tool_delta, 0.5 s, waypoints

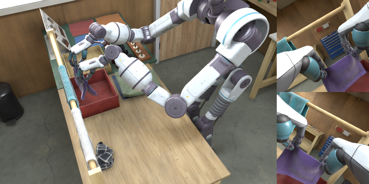R -421 947 1198, -27 92 -27, -79 -37 -48, 1, tips 18 43 153, 29 64 155, 6 64 154. L -355 947 1070, -37 93 -5, 87 36 32, 1, tips 22 -45 154, 27 -67 156, 6 -66 153. Base. Camera 1221, -3 71 71, 100 4 0

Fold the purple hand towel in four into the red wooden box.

R454500564500498506499t506529490i500479492m500491495 L529487576500503506499t502472489i502521491m500504498 B500500500
